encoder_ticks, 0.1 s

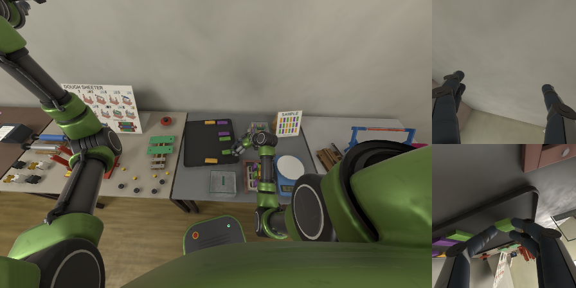R joints 19 -3 112 29 -74 -158, 502 -221 44, 10 64 -76, -91 37 20, 20, tips 0 -20 145, 12 20 146, -12 15 145. L joints 11 63 114 -4 -110 -7, 715 345 728, 94 17 28, 26 16 -95, 126, tips 0 75 145, 12 -74 147, -12 -74 147. Torso joints 589. Base. Head -14 57. Camera 103 -17 781, 53 -13 -84, -24 -97 0
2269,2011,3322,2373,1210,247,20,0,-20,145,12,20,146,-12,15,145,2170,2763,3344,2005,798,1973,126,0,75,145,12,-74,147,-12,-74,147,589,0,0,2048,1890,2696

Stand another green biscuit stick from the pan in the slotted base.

2182,1989,3456,2158,1105,289,6,0,-18,144,12,16,145,-12,17,146,2170,2763,3345,2005,798,1973,126,0,75,145,12,-74,147,-12,-74,147,589,0,0,2048,1892,2696
